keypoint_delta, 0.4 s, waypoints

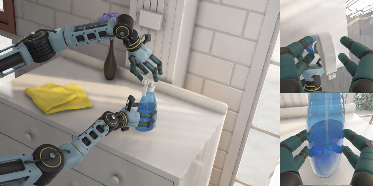R 94 788 1209, 64 22 74, 75 0 -66, 55, tips 19 -34 130, 19 37 131, -19 39 132, -19 -39 131. L 97 623 1215, 51 85 13, 73 -35 -58, 48, tips 19 32 131, 19 -32 131, -19 -32 131, -19 32 131. Camera 862, 5 50 86, 100 -9 0

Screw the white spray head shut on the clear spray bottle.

R498499498468500528531500473t500477500i500522499m500522499r500480499 L470450493504499497497502502t500500500i500500500m500500500r500501500
